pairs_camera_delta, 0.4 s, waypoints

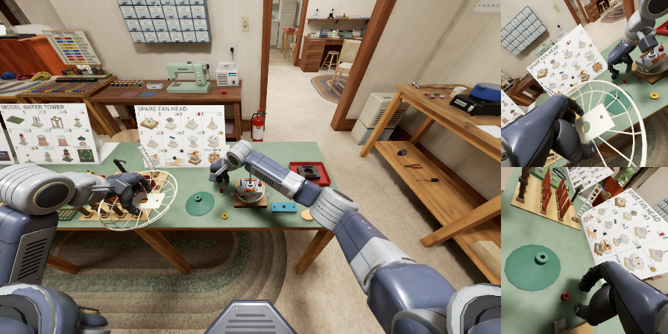R -121 58 714, 4 68 73, -78 -44 44, 26, tips 15 26 124, 23 67 125, 6 68 125, -10 40 66, -21 39 60. L -314 101 490, 6 71 70, 0 70 -71, 33, tips 15 -14 124, 16 -79 125, 6 -45 63, -10 -42 56, -22 -42 51. Base. Head 0 45. Camera 610, 0 -71 -71

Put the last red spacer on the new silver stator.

R: position x=-9 y=+42 z=+26 rotation rx=+0.1 ry=+0.3 rz=+0.0 grip=+1 thumb thumb_x=+0 thumb_y=-1 thumb_z=+0 index index_x=+0 index_y=-1 index_z=+0 middle middle_x=+0 middle_y=+0 middle_z=+0 ring ring_x=+0 ring_y=+0 ring_z=+0 little little_x=+0 little_y=+0 little_z=+0 | L: position x=+0 y=+0 z=+0 grip=-15 thumb thumb_x=+1 thumb_y=-14 thumb_z=-2 index index_x=+1 index_y=+15 index_z=-2 middle middle_x=+0 middle_y=+0 middle_z=+0 ring ring_x=+0 ring_y=+0 ring_z=+1 little little_x=+0 little_y=+0 little_z=+0 | base forward=+0 left=+0 turn_left=+0.0 | head pan=-0.1 tilt=+0.0
